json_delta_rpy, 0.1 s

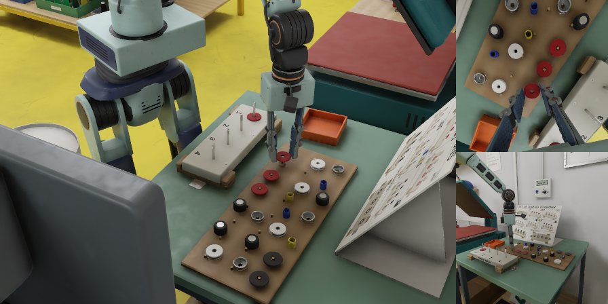R 541 39 54, 0 0 -100, -41 -91 0, 35. Base. Camera 1208 -640 771, -62 49 -61, 63 78 -1

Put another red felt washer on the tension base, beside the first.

{"arm": {"position": {"x": -1.8, "y": 0.2, "z": 18.4}, "grip": 0.21}}
